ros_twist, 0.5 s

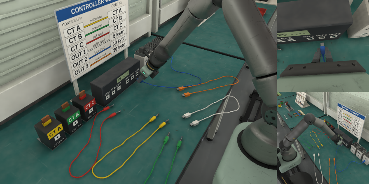R 632 -161 56, 53 0 -85, -1 -100 0, 15. Base. Camera 139 584 684, 44 -65 -62, -83 -56 0

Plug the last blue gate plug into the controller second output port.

twist: {linear: {x: 0.009, y: 0.000, z: -0.001}, angular: {x: 0.00, y: 0.00, z: 0.00}}
gripper: {position: 0.000}
cmd_vel: {linear: {x: 0.000, y: 0.000}, angular: {z: 0.000}}
